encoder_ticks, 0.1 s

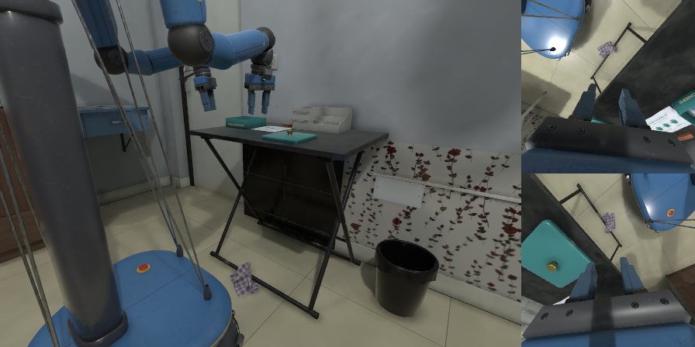R joints -9 2 104 9 -101 -55, 456 -126 861, 7 16 -98, -91 42 0, 42. L joints -7 1 105 9 -101 -56, 455 138 861, 7 -16 -98, 91 42 0, 42. Torso joints 725. Base. Camera -247 -717 922, 73 60 -31, 64 -77 0
1950,2070,3236,2146,904,1427,42,1971,2065,3241,2146,899,1410,42,725,0,0,2048

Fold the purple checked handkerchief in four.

1951,2075,3227,2146,905,1426,42,1971,2070,3233,2146,901,1409,42,725,-43,0,2048
